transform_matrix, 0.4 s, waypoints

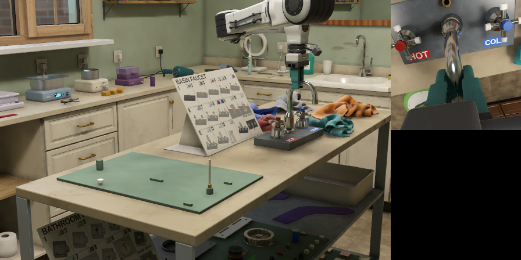R 403 -513 220, -3 -1 -100, -34 -94 2, 20. Base. Camera 190 1589 529, 27 -94 -23, -96 -28 0
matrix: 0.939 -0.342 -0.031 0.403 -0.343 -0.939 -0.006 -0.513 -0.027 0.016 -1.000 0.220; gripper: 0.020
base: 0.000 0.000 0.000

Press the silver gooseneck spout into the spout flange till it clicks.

matrix: 0.939 -0.342 -0.026 0.403 -0.342 -0.940 -0.006 -0.514 -0.023 0.015 -1.000 0.216; gripper: 0.007
